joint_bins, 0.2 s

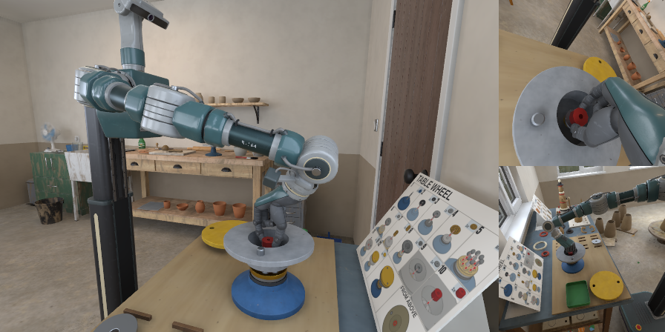R joints 77 22 -96 27 116 -105 -142, 590 -227 143, -1 -1 -100, -84 54 1, 14, tips 15 28 124, 15 68 125, 6 45 63, -11 43 56, -22 42 51. Torso joints 797. Base. Camera 701 -738 400, -29 94 -17, 95 30 1

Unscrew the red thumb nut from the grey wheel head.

128 127 128 126 128 127 126 0 128 128 128 128 128 128 128 128 128 128 128 128 128 128 128 128 128 128 128
